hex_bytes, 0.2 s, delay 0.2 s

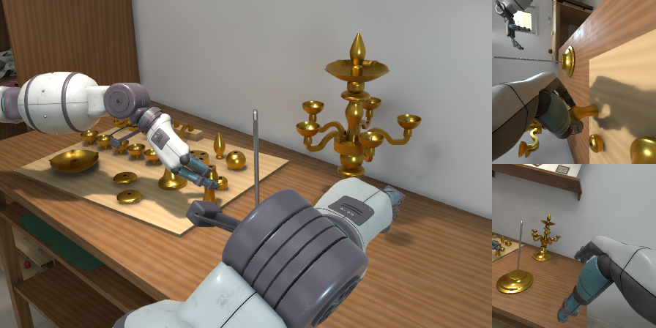R 96 387 566, 3 86 52, 65 -41 64, 119, tips 21 -14 152, 30 130 154, 6 130 155. L -100 590 1192, 70 67 24, -31 -2 95, 20, tips 23 -31 153, 23 -86 155, 9 -56 79. Base. Camera 664, -1 42 91, 100 3 0

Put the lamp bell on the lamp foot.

800800800800800800000800800800800800800800800800800800800800800800ADA7FD8478007FE7AA8008007F3826800800800
